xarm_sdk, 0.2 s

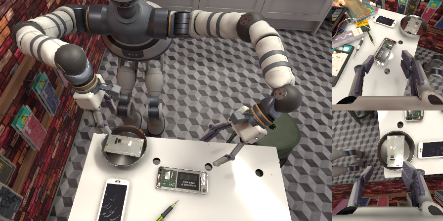R 496 -1 137, 1 18 -98, 100 -9 -1, 74. L 569 313 130, 28 -65 -71, -91 -40 0, 70. Camera 891 196 745, -59 -3 -81, -8 100 2
right.set_servo_cartesian([495.8, -1.0, 137.1, -179.5, -10.7, 84.5])
right.set_gripper_position(526)
left.set_servo_cartesian([568.7, 313.3, 129.6, 179.7, -44.8, -66.0])
left.set_gripper_position(495)

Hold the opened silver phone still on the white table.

finish()
